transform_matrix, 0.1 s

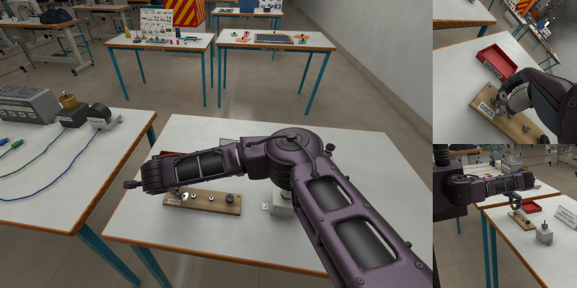R 471 161 52, 0 0 -100, 100 0 0, 13, tips 12 26 104, 20 51 105, 6 51 106, -8 36 47, -18 35 43. Base. Camera 135 7 545, 74 6 -67, 9 -100 0
matrix: -0.003 1.000 -0.003 0.471 1.000 0.003 0.000 0.161 0.000 -0.003 -1.000 0.052; gripper: 0.013; thumb: 0.012 0.026 0.104; index: 0.020 0.051 0.105; middle: 0.006 0.051 0.106; ring: -0.008 0.036 0.047; little: -0.018 0.035 0.043
base: 0.000 0.000 0.000

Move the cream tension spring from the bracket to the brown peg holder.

matrix: -0.003 1.000 -0.002 0.471 1.000 0.003 0.001 0.161 0.001 -0.002 -1.000 0.047; gripper: 0.000; thumb: 0.013 0.034 0.102; index: 0.019 0.045 0.104; middle: 0.006 0.048 0.105
